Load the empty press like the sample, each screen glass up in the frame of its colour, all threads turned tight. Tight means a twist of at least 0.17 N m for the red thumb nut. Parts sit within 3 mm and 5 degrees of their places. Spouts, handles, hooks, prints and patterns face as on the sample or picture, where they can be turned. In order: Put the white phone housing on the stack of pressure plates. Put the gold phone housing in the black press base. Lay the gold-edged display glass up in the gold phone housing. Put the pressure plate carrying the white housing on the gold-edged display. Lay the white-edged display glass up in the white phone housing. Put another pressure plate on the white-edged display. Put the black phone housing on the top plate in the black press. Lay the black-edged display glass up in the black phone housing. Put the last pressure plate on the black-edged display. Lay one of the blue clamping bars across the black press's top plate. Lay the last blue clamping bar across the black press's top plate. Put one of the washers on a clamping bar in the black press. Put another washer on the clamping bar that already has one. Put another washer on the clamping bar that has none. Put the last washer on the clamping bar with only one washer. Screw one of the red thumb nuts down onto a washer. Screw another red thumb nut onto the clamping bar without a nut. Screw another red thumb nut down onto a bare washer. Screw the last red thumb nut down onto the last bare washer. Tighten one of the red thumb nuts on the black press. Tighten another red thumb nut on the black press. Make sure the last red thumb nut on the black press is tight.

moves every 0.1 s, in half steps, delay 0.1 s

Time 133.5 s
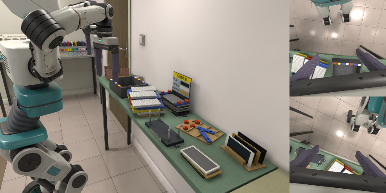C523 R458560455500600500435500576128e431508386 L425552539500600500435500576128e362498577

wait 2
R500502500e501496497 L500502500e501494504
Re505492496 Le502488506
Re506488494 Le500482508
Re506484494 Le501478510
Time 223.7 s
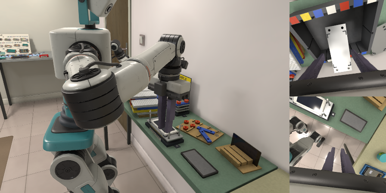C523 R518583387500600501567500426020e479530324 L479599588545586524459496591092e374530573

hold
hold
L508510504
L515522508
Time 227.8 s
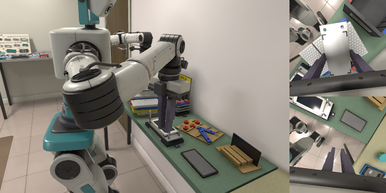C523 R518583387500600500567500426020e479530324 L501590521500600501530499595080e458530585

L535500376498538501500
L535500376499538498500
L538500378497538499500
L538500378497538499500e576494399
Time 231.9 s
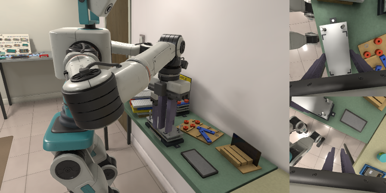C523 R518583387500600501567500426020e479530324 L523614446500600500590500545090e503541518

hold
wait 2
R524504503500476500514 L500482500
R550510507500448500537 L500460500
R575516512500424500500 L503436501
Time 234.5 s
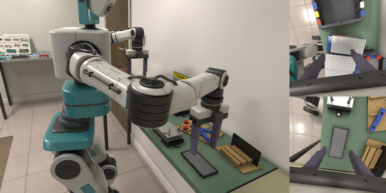C523 R554607393500600501590500544078e502538338 L488584537500600499590500544090e437530591

L477496561
L489498531
L497500509
hold
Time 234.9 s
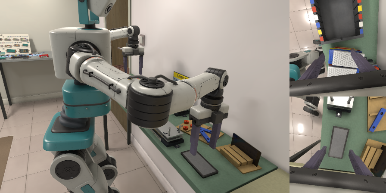C523 R554607393500600501590500544078e502538338 L482583551500600499590500545090e420530592

hold
hold
hold
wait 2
R499508503500502500500
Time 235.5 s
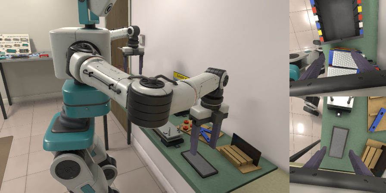C523 R554607393500600500590500544078e502538338 L482583551500600500590500545090e421530592

R496520508500504500500
R493534513500506500500
R493546513500506500500
R496550508
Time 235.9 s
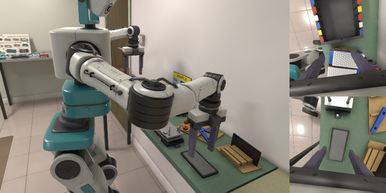C523 R553613395500600500591500541078e503539339 L482583551500600500590500545090e421530592

R497550503500502500500
R501540502 L499500498
R501528502
R500514500
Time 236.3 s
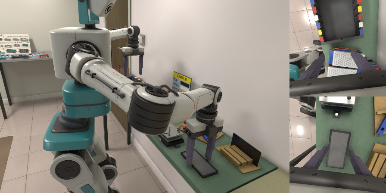C523 R553622396500600500592500539078e503543340 L482583551500600500590500545090e421530592

hold
hold
R499500498500500500488
hold
R500500500
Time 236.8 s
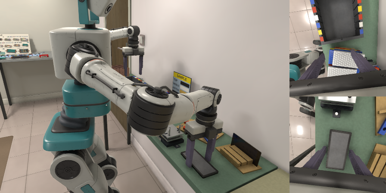C523 R553623396500600500592500539076e503543340 L482583551500600500590500545090e421530592

hold
hold
R500500500500500500496
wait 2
R500478500
R500454500
R503426501
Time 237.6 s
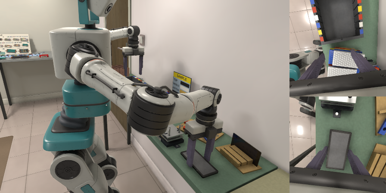C523 R553622396500600500592500539069e503543340 L482583551500600500590500545090e421530592

R500406500
R500398500
R497402503
R487422525e513470509
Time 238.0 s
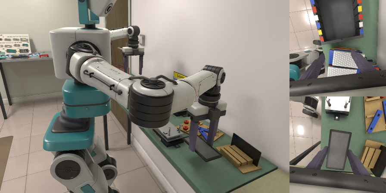C523 R553603396500600501592500539069e503538339 L482583551500600500590500545090e421530592

R472444551e520480517
R455470579500498500500e533490532
R441492602500496500500
R439500613500494500500
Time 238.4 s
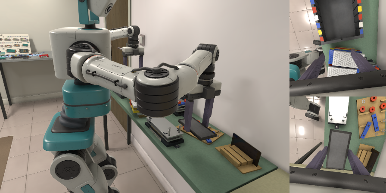C523 R547590406500600500592500540069e507533342 L482583551500600500590500545090e421530592

R437500614
R436500612503496501500
R437502609503496501500
R445514594503496501500
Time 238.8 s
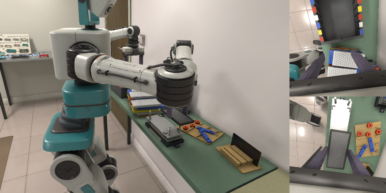C523 R533590430501600500590500543069e518534357 L482583551500600500590500545090e421530592

R458532574
R477558541
R494576514
R501570502
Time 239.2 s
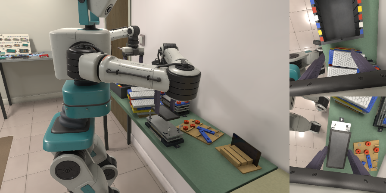C523 R523597446500600500590500545069e525538371 L482583551500600500590500545090e421530592

R501552497
R501526497
R500508500
hold
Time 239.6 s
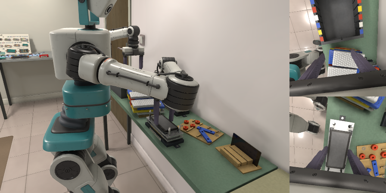C523 R523609446500600501590500544069e524544370 L482583551500600500590500545090e421530592

hold
R500510500
R500520500501498502500
R500516500
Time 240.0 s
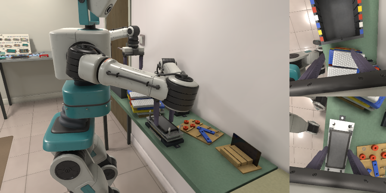C523 R523611446500600501590500545069e524544370 L482583551500600500590500545090e421530592

hold
hold
R499504503510500505500
R497500505517502507500
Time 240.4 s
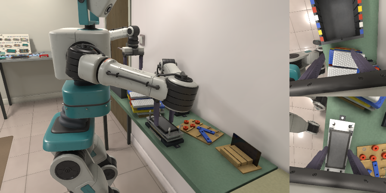C523 R523611446499600501589500545069e523545370 L482583551500600500590500545090e421530592

R498500507514502506500
R497504505508500504500
R499508503e496498495
R499512503
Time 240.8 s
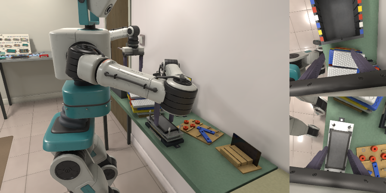C523 R523610447496600507590500544069e522545367 L482583551500600500589500545090e421530592

hold
hold
hold
hold
R499506503510502505500
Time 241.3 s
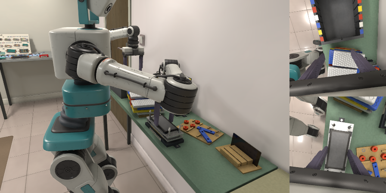C523 R523610447496600508590500544069e522545367 L482583551500600500590500545090e421530592

R499500503518502509500
hold
R499502498
R500506500
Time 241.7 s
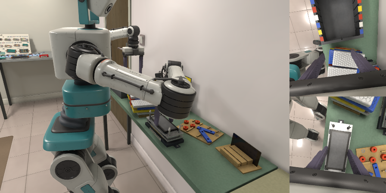C523 R523610447493599515590500544069e520545362 L482583551500600500590500545090e421530592

R500512500
hold
hold
hold
R498506501512500505500
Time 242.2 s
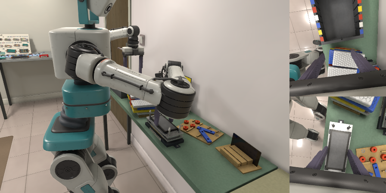C523 R523610447493599515590500543069e520546362 L482583551500600500590500545090e421530592

R498500501519500509500
R497498499515502508500
R499500498
R500504500
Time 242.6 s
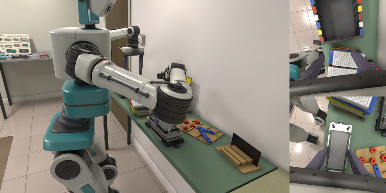C523 R523610447489596524590500543069e517547357 L482583551500600500590500545090e421530592

R500508500
R500510500
R500514500
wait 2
R498510501506500505500
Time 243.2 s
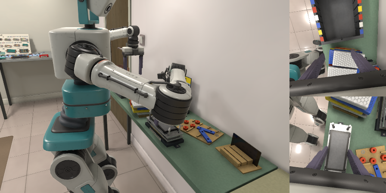C523 R523610447489596524590500543069e516547357 L482583551500600500590500545090e421530592

R496506501513500507500
R496502501515500508500
R496498501513500507500
R497498499508500504500
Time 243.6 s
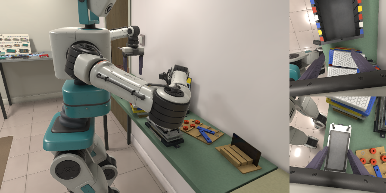C523 R523610447485594531590500543069e514548354 L482583551500600500590500545090e421530592

R500500494
R501504496
R499508498
R498510501
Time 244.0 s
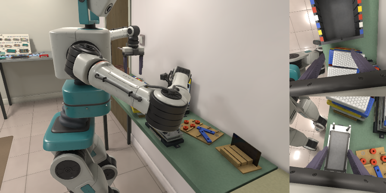C523 R523610447484593534590500543069e513548352 L482583551500600500589500545090e421530592

R499514503501502502500
hold
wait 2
R498510501505500503500
R498506501509500503500
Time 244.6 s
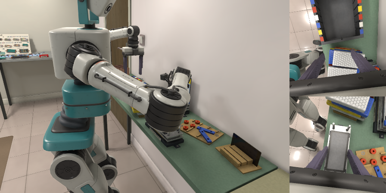C523 R523610447484593534590500543069e513548352 L482583551500600500590500545090e421530592

R500502500510502505500
R499498498508502506500
R502498493
R503500489503500501500
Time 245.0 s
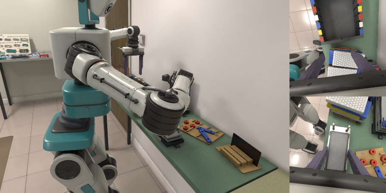C523 R523609447481590540590500543069e510549349 L482583551500600500590500545090e421530592

R502504493
R500508500
R499508503
R497510503
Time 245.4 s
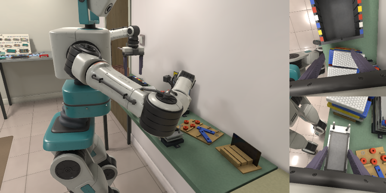C523 R524610446481589541590500543069e509549348 L482583551500600500590500545090e421530592

hold
hold
hold
R499506498491498497500
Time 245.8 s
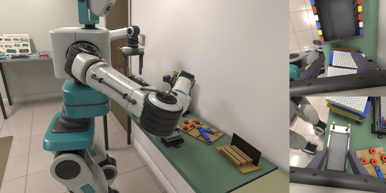C523 R523610446481589541590500543069e509549348 L482583551500600500590500545090e421530592

R499502496484496495500
R499502496488496495500
R497502499
R497506499498500501500
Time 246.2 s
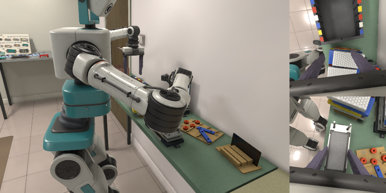C523 R523610446483592535590500544069e512548351 L482583551500600500590500545090e421530592

R497510499
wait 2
R497506499
R497500499498500501510
hold
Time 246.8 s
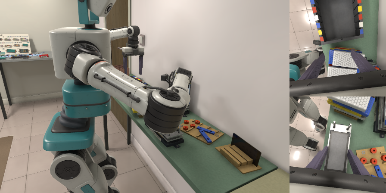C523 R523610446483592535590500544069e512548351 L482583551500600500590500545090e421530592

L500500500
hold
hold
hold
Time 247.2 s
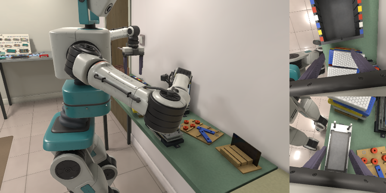C523 R523610446483592534590501544079e512548351 L482583551500600500590500545090e421530592

hold
hold
R502498499497500499500
R501500502487498493500
R501500502476498489500
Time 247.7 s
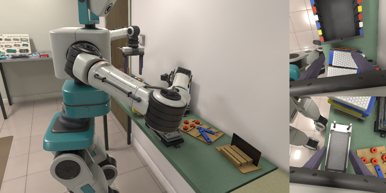C523 R523610446484593532590501544079e512548351 L482583551500600500590500545090e421530592

R501500502471500486500
R500498500470500484500
R500498500470500484500
R503496501471500486500e535478565
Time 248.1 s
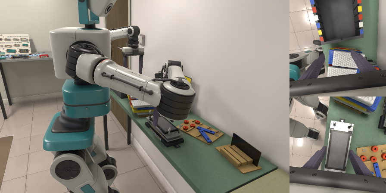C523 R523610446494599511590500545079e519546362 L482583551500600500590500545090e421530592

R503498501482500491500
R500498500494500495500
R497500499
hold
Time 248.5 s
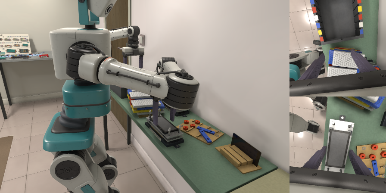C523 R523609446500600500590499544079e524543370 L482583551500600500590500545090e421530592

R500498500
R500484500
R500464500 L500500500
R500440500
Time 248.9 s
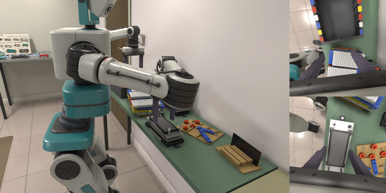C523 R523607446500600501590500544079e524542370 L482583551500600500590500545090e421530592

R503422497
R512430479
R526448456
R543470428
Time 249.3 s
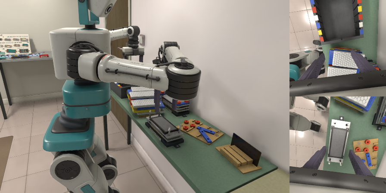C523 R525592443500600501590499545079e524535369 L482583551500600500590500545090e421530592

R556488410
R558496403498500501500
R560496402
R560494402
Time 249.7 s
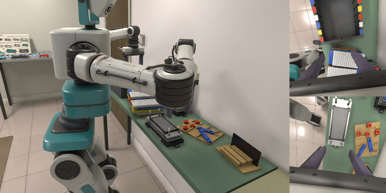C523 R537589424500600501590500545079e516534354 L482583551500600500590500545090e421530592

R557496405
R547496423
R533496444
R518498471
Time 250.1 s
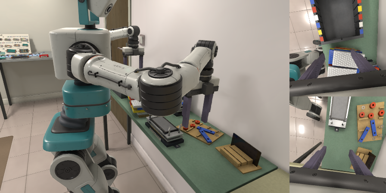C523 R549588405500600501590500544079e508534344 L482583551500600500590500545090e421530592

hold
hold
hold
R500500500 B500500501
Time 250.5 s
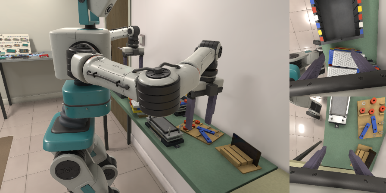C523 R550588403500600500590500545079e507533342 L482583551500600500590500545090e421530592

B500500511
B500500527
L499500503 B500500544
R499500504 B500500556
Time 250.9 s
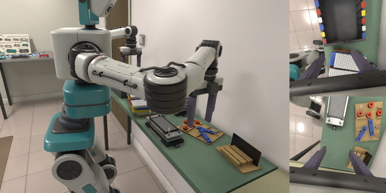C523 R553588410500600500587500549079e511533345 L477583554500600500587500549090e416530592

L498500501 B500500559
B500500553
B500500541
R501500497 B500500523
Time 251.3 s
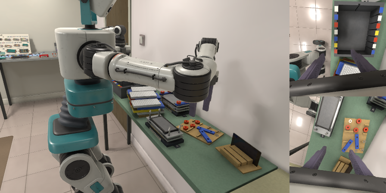C523 R558588432500600500578500563079e528534361 L459583561500600500578500563090e392530588

L502500499
R501500496
L502500499
hold
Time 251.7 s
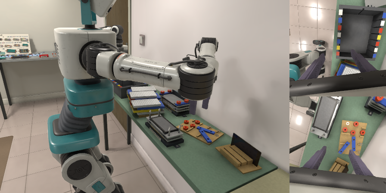C523 R558588434500600500576500565079e531533365 L457583561500600500576500565090e387530587

hold
hold
R517502486500504500492
R537502470500510500474
R562504450500514500500
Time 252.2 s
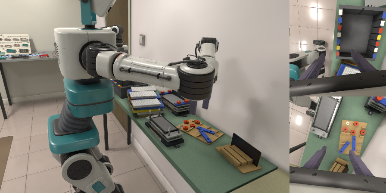C523 R560588433500600500577500564079e531534365 L457583561500600500576500565090e388530587

R578504434500518500460
R586506425500522500460
R590506424500522500460
R590506426499522498479
